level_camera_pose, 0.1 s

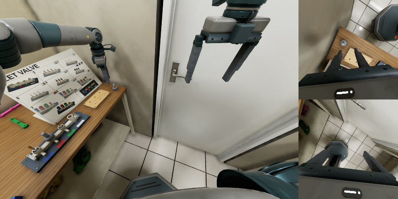R 204 198 297, 0 100 0, 100 0 6, 128. L -285 396 579, 0 100 -1, 28 0 -96, 50. Base. Camera 514, 0 72 70, 100 0 0
R551550324500600500600500506128 L429599395500600499528500404050 B500500500

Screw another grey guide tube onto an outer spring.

L432605401500600500560500420050
